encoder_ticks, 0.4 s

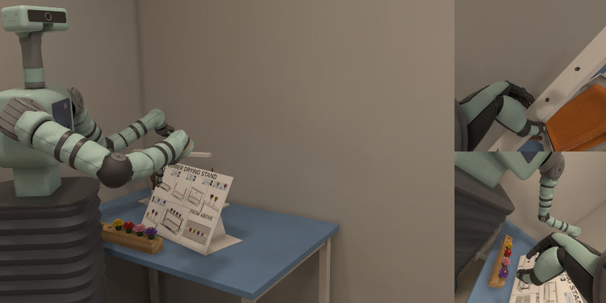R joints 58 31 -57 90 137 -86 -40, 350 26 306, -18 20 -96, -52 81 26, 15, tips 13 20 104, 13 59 105, 6 36 62. L joints 11 40 40 81 38 -99 56, 347 701 260, -1 -1 -100, -42 -91 1, 32, tips 12 -13 105, 20 -57 105, 5 -57 105. Torso joints 432. Base. Camera 551 -1570 746, 3 98 -21, 100 -3 -2
2703,2395,1399,3073,3602,1074,1596,15,13,20,104,13,59,105,6,36,62,2170,2501,2505,2973,2478,924,2682,32,12,-13,105,20,-57,105,5,-57,105,432,0,0,2048

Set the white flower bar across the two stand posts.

2702,2396,1399,3076,3601,1074,1597,15,13,20,105,13,59,105,6,37,62,2216,2535,2448,2870,2506,1037,2555,17,13,-22,104,19,-52,104,5,-53,104,432,0,0,2048
